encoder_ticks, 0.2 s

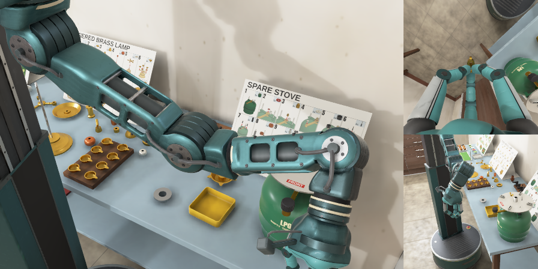R joints 14 61 53 -42 -103 -115, 616 -213 327, -5 -1 -100, 7 100 -1, 0, tips 0 -8 153, 9 5 153, -6 4 153. Torso joints 743. Base. Camera 527 -620 928, -17 78 -61, 98 22 0
2210,2744,2647,1572,871,737,0,0,-8,153,9,5,153,-6,4,153,743,0,0,2048

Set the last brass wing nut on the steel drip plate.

2209,2740,2656,1573,871,730,0,0,0,149,0,-3,147,-2,0,150,743,14,1,2125
